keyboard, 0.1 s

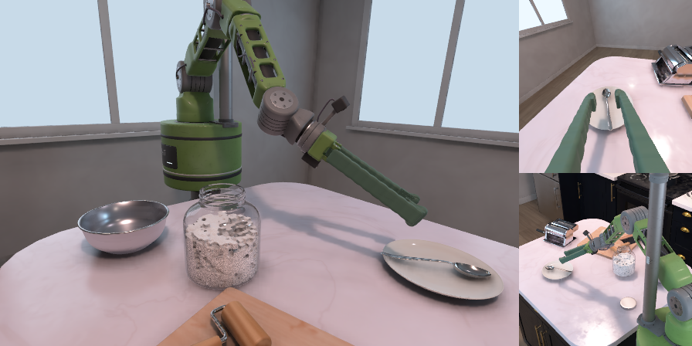R 293 194 506, 80 53 -28, -33 0 -94, 50. Camera 324, 1 26 97, 100 -2 0

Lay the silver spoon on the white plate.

esc
